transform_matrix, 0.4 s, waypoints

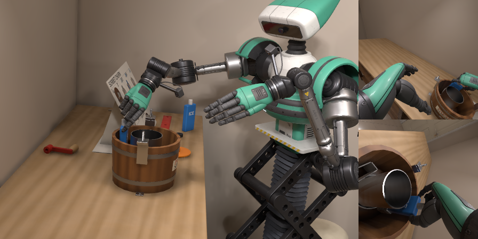R 651 -29 177, 48 -19 -86, 44 90 5, 36, tips 15 12 125, 15 81 125, 6 45 62, -10 43 56, -22 42 51. L 489 251 303, 36 -68 -63, -90 -42 -7, 96, tips 15 12 123, 21 -106 124, 4 -106 125, -13 -107 122, -28 -104 102. Base. Camera 1179 1309 645, -45 -84 -29, -89 45 8
right matrix: -0.758 0.441 0.480 0.651 0.401 0.896 -0.190 -0.029 -0.514 0.048 -0.857 0.177; gripper: 0.036; thumb: 0.015 0.012 0.125; index: 0.015 0.081 0.125; middle: 0.006 0.045 0.062; ring: -0.010 0.043 0.056; little: -0.022 0.042 0.051
left matrix: 0.222 -0.905 0.364 0.489 -0.596 -0.421 -0.684 0.251 0.772 -0.065 -0.633 0.303; gripper: 0.096; thumb: 0.015 0.012 0.123; index: 0.021 -0.106 0.124; middle: 0.004 -0.106 0.125; ring: -0.013 -0.107 0.122; little: -0.028 -0.104 0.102
base: 0.000 0.000 0.000

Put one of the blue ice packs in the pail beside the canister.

right matrix: -0.767 0.441 0.466 0.652 0.387 0.897 -0.211 -0.025 -0.511 0.018 -0.859 0.166; gripper: 0.021; thumb: 0.015 0.032 0.122; index: 0.017 0.061 0.122; middle: 0.006 0.044 0.063; ring: -0.011 0.042 0.056
left matrix: 0.222 -0.905 0.364 0.489 -0.596 -0.421 -0.684 0.251 0.772 -0.065 -0.632 0.303
